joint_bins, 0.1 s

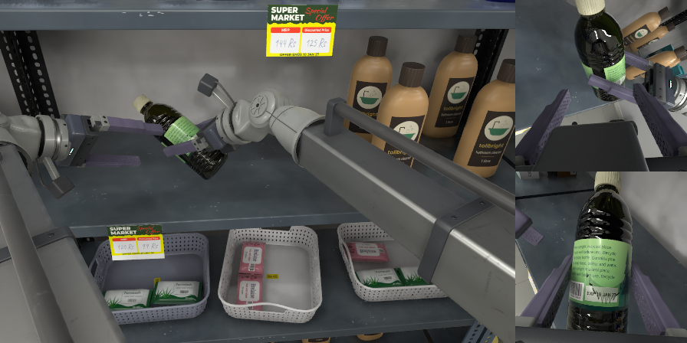R joints -25 165 189 33 -37 131, 870 309 146, 58 64 -50, 79 -60 15, 65. L joints 31 172 172 67 -88 -28, 810 372 171, 51 -77 -40, -21 -56 80, 80. Torso joints 927. Camera 188 246 531, 82 -10 -56, -11 -99 2

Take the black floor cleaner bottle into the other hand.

127 128 128 130 131 128 188 127 130 130 129 127 128 255 128
